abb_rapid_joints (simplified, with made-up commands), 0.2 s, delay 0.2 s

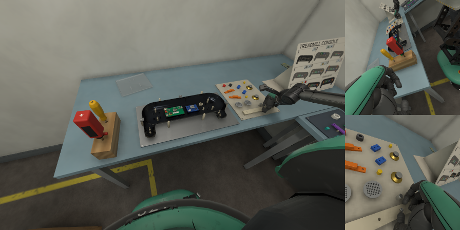R joints 36 91 -62 86 52 -36 68, 422 -631 11, 0 0 -100, 71 -70 0, 9, tips 18 30 106, 18 64 108, 7 44 74, -10 40 66, -21 39 59. L joints 43 109 -45 98 141 -78 -87, 342 460 223, -1 0 -100, -26 97 0, 16, tips 17 -25 107, 17 -68 108, 6 -43 74, -10 -41 66, -21 -39 59. Torso joints 273. Base. Head -15 47. Camera 117 -20 515, 59 -18 -79, -25 -97 2
T_ROB_R: MoveAbsJ [35.8,90.8,-61.8,86.4,52.0,-35.9,68.3], v10, fine, tool0;
T_ROB_R: g_MoveTo 9.1;
T_ROB_R: Set_thumb [17.6,30.0,106.4];
T_ROB_R: Set_index [18.0,64.3,107.7];
T_ROB_R: Set_middle [6.6,43.8,73.9];
T_ROB_R: Set_ring [-9.7,39.9,66.0];
T_ROB_R: Set_little [-21.5,39.2,59.4];
T_ROB_L: MoveAbsJ [42.8,108.5,-45.4,97.8,141.2,-78.1,-87.3], v10, fine, tool0;
T_ROB_L: g_MoveTo 15.6;
T_ROB_L: Set_thumb [17.1,-25.2,106.8];
T_ROB_L: Set_index [17.1,-68.4,107.6];
T_ROB_L: Set_middle [6.2,-43.3,73.7];
T_ROB_L: Set_ring [-9.7,-40.6,66.3];
T_ROB_L: Set_little [-20.9,-38.7,59.4];
Set_torso [273.4];
Set_base [0.0,0.0,0.0];
Set_head [-14.8,46.7];

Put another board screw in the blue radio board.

T_ROB_R: MoveAbsJ [35.8,90.8,-61.8,86.3,51.9,-35.9,68.4], v10, fine, tool0;
T_ROB_R: g_MoveTo 2.0;
T_ROB_R: Set_thumb [17.6,34.9,106.4];
T_ROB_R: Set_index [18.5,58.2,107.8];
T_ROB_R: Set_middle [6.6,43.8,74.0];
T_ROB_R: Set_ring [-9.7,40.0,65.4];
T_ROB_R: Set_little [-21.3,39.2,59.5];
T_ROB_L: g_MoveTo 15.3;
T_ROB_L: Set_thumb [17.1,-25.3,106.8];
T_ROB_L: Set_index [16.7,-68.4,107.5];
T_ROB_L: Set_middle [6.2,-43.3,73.9];
T_ROB_L: Set_ring [-9.8,-40.7,66.4];
T_ROB_L: Set_little [-20.6,-38.6,59.3];
